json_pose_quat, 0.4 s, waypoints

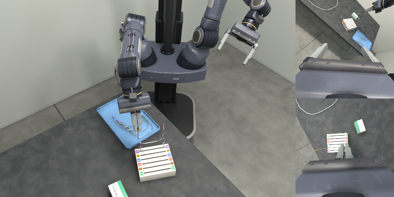R 732 -85 227, 46 15 -87, 30 -95 -1, 4. L 389 274 316, 64 -45 -62, -29 -89 34, 110. Camera 1297 12 991, -68 -7 -73, -9 100 -1
{"right": {"position": [0.732, -0.085, 0.227], "rotation": [0.042, -0.956, -0.147, -0.249], "gripper": 0.004}, "left": {"position": [0.389, 0.274, 0.316], "rotation": [0.220, 0.898, -0.073, 0.373], "gripper": 0.110}}

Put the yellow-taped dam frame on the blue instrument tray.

{"right": {"position": [0.608, -0.180, 0.184], "rotation": [0.119, -0.886, -0.255, -0.369], "gripper": 0.000}, "left": {"position": [0.388, 0.273, 0.316], "rotation": [0.219, 0.898, -0.073, 0.374]}}
